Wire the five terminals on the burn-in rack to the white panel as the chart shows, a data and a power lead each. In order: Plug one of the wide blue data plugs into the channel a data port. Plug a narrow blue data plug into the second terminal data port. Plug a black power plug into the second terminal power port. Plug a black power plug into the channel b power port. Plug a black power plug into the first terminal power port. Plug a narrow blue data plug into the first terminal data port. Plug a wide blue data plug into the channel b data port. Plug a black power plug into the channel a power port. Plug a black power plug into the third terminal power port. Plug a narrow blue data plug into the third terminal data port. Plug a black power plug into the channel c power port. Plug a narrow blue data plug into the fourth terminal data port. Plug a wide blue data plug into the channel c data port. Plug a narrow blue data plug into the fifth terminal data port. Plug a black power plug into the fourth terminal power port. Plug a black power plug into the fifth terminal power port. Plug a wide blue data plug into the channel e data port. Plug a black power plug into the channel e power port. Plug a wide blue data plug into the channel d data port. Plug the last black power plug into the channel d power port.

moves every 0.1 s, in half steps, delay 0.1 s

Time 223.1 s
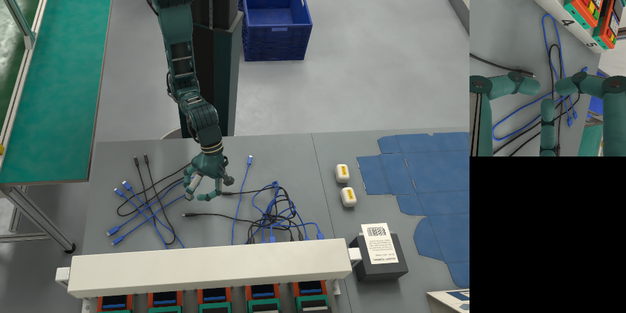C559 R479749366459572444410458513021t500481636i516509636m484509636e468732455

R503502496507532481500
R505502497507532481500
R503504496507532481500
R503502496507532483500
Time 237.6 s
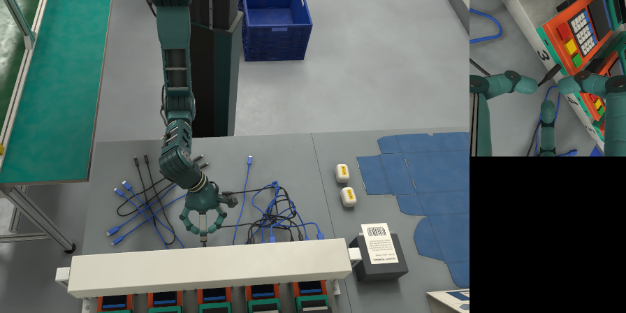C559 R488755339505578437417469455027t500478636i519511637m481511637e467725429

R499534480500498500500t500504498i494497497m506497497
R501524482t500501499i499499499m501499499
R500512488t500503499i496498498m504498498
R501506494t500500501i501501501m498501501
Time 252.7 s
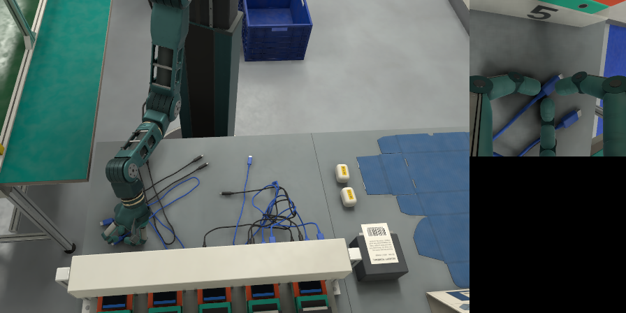C559 R427770342459585466412473540019t500482637i516509637m485509636e455725431

Rt500505500i495497499m504498500
Rt500504500i495497500m505497500
Rt500504500
R500506500t500504500i496497500m504498500
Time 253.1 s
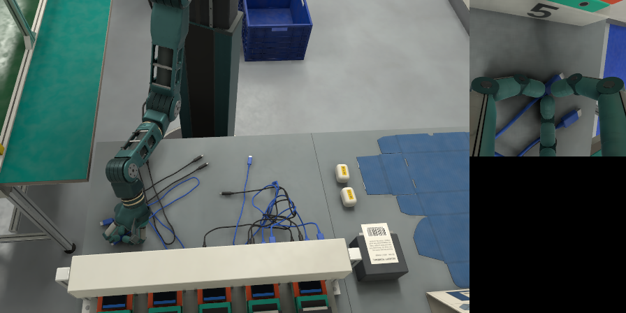C559 R426770343459585466412473540009t500488637i511506637m488507636e455725431

Rt500500499i495497500m499500500
Ri495497499
Rt500503498i497498498m504498497
R500506500t500505497i497498496m506497496
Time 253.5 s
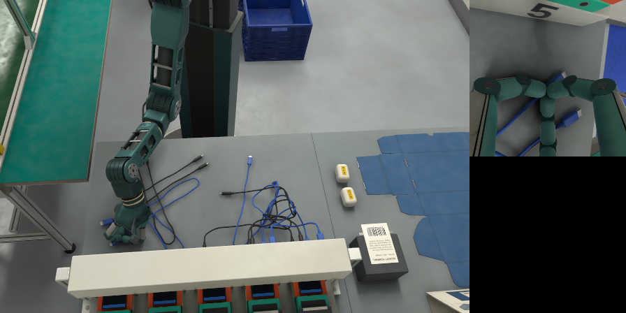C559 R426770343458584466413473540004t500488637i507504637m490506637e455725431

Rt500505498
Rt500505497i497498497m507496496
Rt500506497
Rt500506496i497498497m508495495
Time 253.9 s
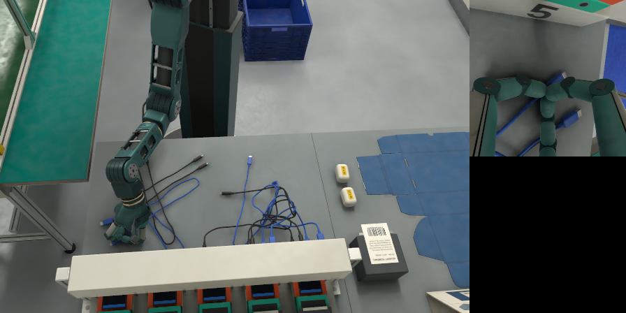C559 R426770343459585466413473540003t500489637i505503634m490506637e455725431

hold
R500500500t500507495i496497496m509495493
R500494500
R504486513t500508495i495497496m510494493
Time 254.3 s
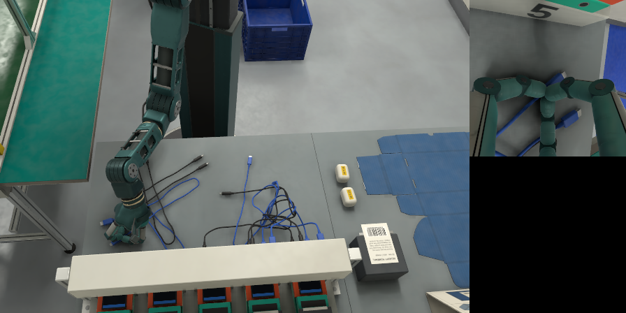C559 R427770343459585466412473540002t500489637i504502634m490506637e455725431

R510480530t500506496i498499498m508496495
R515478547t500505497i499500499m506497496
R518480555
R520480558m507496495
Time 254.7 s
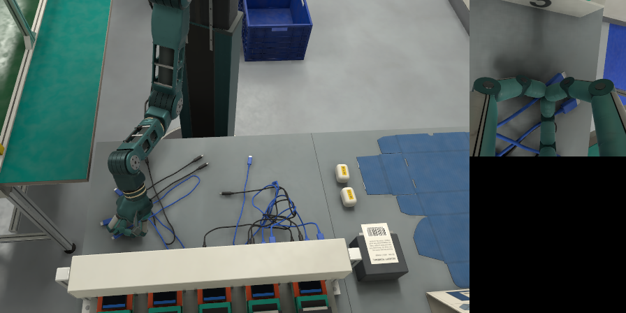C559 R429766350459585466412474540002t500489637i505503634m490506637e457728439

R518478555t500506496i497498498m508496495
R511468548t500507495i496498497m509495494
R502456539t500508494i495497496m510495493
R498438542493500503500t500509494i495497495m511494492
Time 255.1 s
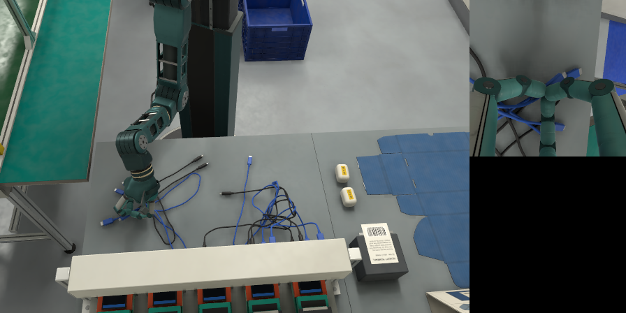C559 R432760361459584466412474540002t500489637i504502634m490506637e459730447

R501422551483500506500t500509493i494496494m512493491
R518416555476494511500t500508494
R539418552474486512500t500509494
R561438537478476511500
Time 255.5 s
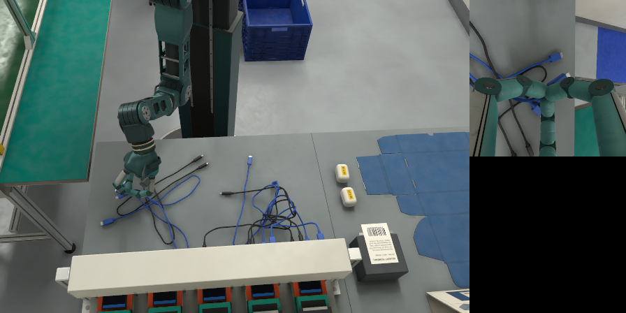C559 R433745370456578456413475541001t500490637i504503634m491505636e462732455

R578458520484468510500
R584478506493464507500i493496494
R587492501497464506500
R585500499497464504500
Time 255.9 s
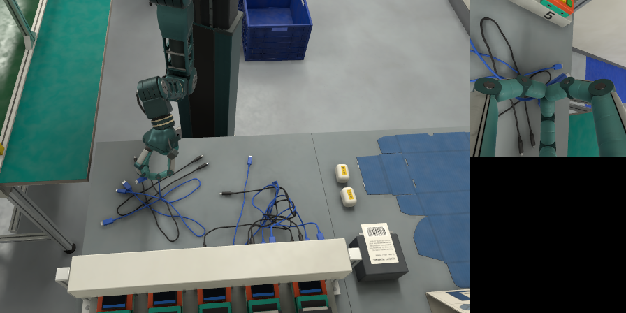C559 R451735375464569437407472522001t500490637i504503634m491505637e465732465

R585502500497462504500t500508494i494496495m510494492
R583498500497462504500t500509494i493496494m511494491
R585494499495462503500t500508494i494496495m510494492
R583486496491464503500t500509493i493496494m511494491
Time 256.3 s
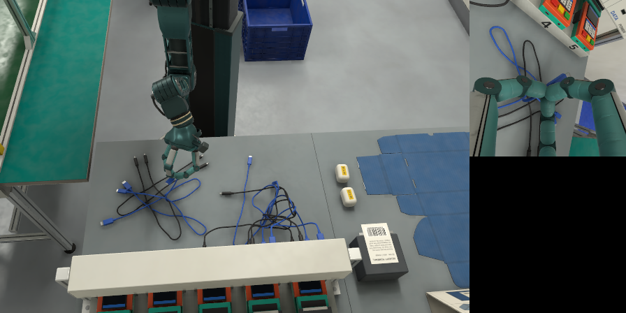C559 R470735374481566428405469497001t500490637i504503634m491505637e465732467

R582482494491464503500
R584492482495464503500t500508494i494496495m510494492
R582514466501466504500t500507496i496498497m508495494
R565542447510472503500t500507495i495497496
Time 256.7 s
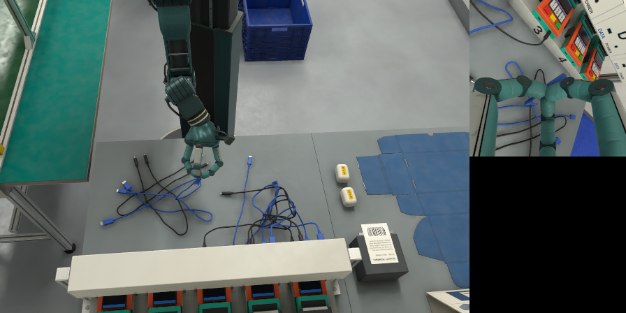C559 R489733371498563422410465474001t500490637i505503634m491505637e466732460

R540564433518480505500t500508495m510494493
R521574428523488506500t500509494i493496494m511494492
R509576427525492506500
R505570428520496503500i492496494
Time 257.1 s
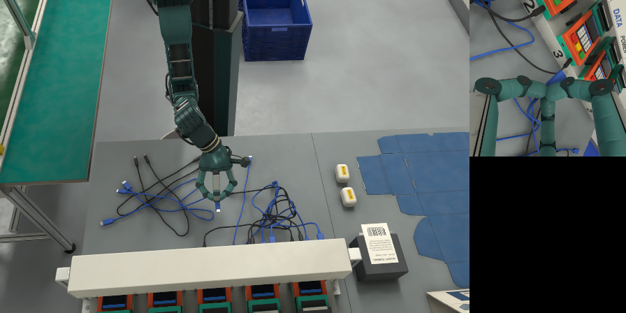C559 R497747357505573431416466458001t500490637i505503635m491505637e469730444

R504558432512498502500
R505542440
R503524450
R500510470m511493491
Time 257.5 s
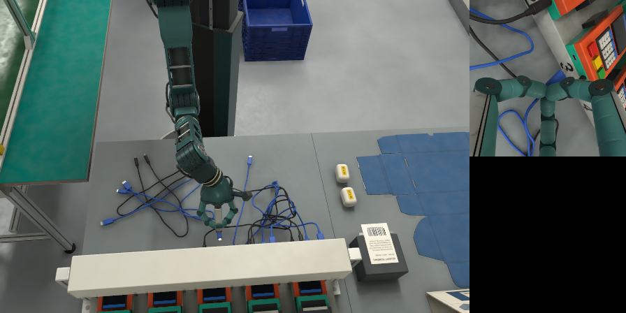C559 R498758343505578438417469454001t500490637i505503635m491505637e470726432

R500502488
Rt500507495i495497496m509495493
Rm508495494
hold
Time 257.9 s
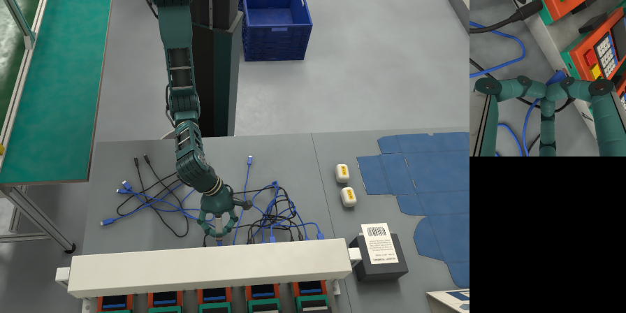C559 R498759340505578437417469454001t500490637i505503635m491505637e470726431

R503496496504506501500
R507494493508512501500
R511490492510514501500
R509492491510514501500
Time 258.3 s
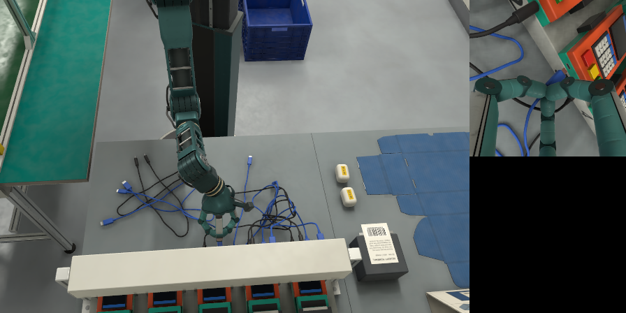C559 R499758339502580440415470457001t500490637i505503635m491505637e472724428

R503496492506510499500
R499504494
R495508495500502500500
R493508495
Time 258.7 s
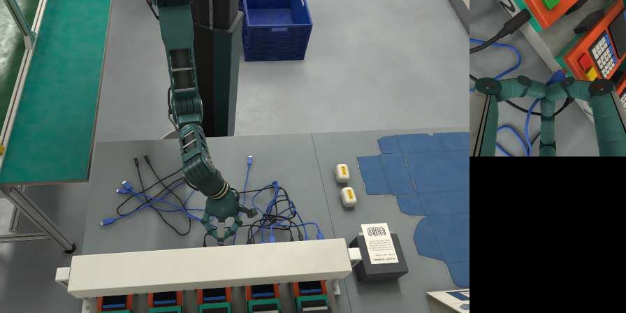C559 R499758338498582443412471461001t500490637i505503635m491505637e472723426

R493508495
R495508495
R497504493m509495493
R499498492t500508495i494496495m510494492
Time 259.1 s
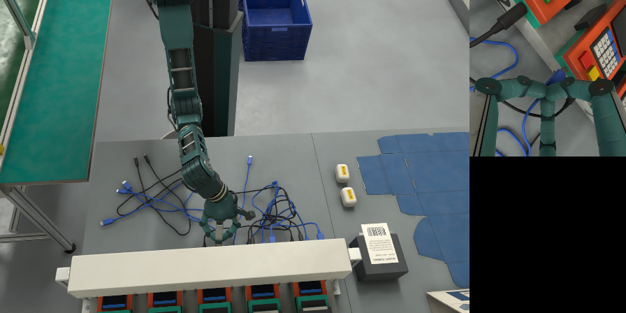C559 R498760337498582443412471462001t500490637i505503635m491505637e472723426

R501494490t500509494i493496494m511494491
R504492488i492495494
hold
R501498490
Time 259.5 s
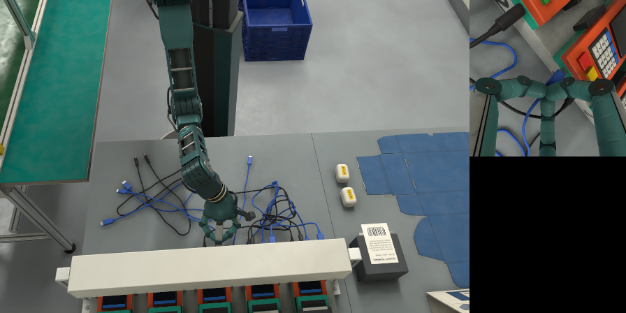C559 R499759337498582444412471462001t500490637i505503635m491505637e472723425

hold
hold
R499500490
R500500488499500504500
